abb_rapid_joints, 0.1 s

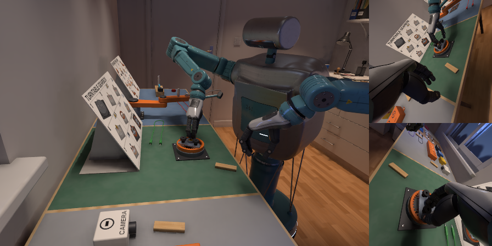R joints 133 32 -117 126 61 -51 74, 500 -53 70, 0 -1 -100, 83 56 0, 26, tips 15 26 124, 24 66 125, 7 67 126. L joints 136 71 -110 116 112 -57 -20, 502 250 133, 0 0 -100, -50 87 0, 29, tips 15 -25 124, 24 -69 125, 6 -68 125. Torso joints 131. Base. Camera 996 563 440, -54 -75 -38, -82 57 5
T_ROB_R: MoveAbsJ [132.8,31.8,-117.3,125.8,61.4,-50.6,73.7], vmax, fine, tool0;
T_ROB_R: g_MoveTo 25.9;
T_ROB_R: Set_thumb [15.1,26.0,124.5];
T_ROB_R: Set_index [23.6,66.5,125.1];
T_ROB_R: Set_middle [6.6,67.3,125.7];
T_ROB_L: MoveAbsJ [135.6,71.5,-110.3,116.1,112.3,-56.7,-20.1], vmax, fine, tool0;
T_ROB_L: g_MoveTo 28.6;
T_ROB_L: Set_thumb [15.3,-24.9,124.2];
T_ROB_L: Set_index [24.0,-68.7,125.3];
T_ROB_L: Set_middle [6.3,-68.4,125.3];
Set_torso [131.2];
Set_base [0.0,0.0,0.0];

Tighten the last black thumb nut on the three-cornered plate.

T_ROB_R: MoveAbsJ [134.5,34.8,-120.9,121.0,77.0,-34.8,40.1], vmax, fine, tool0;
T_ROB_R: g_MoveTo 25.8;
T_ROB_R: Set_thumb [14.5,25.4,124.5];
T_ROB_R: Set_index [23.6,65.8,125.1];
T_ROB_R: Set_middle [6.7,67.4,125.7];
T_ROB_L: MoveAbsJ [135.8,71.5,-110.2,116.2,112.4,-56.9,-19.9], vmax, fine, tool0;
T_ROB_L: g_MoveTo 28.8;
T_ROB_L: Set_thumb [15.2,-24.9,124.2];
T_ROB_L: Set_index [24.0,-67.9,125.2];
T_ROB_L: Set_middle [6.2,-68.0,125.1];
Set_base [0.1,0.0,0.0];
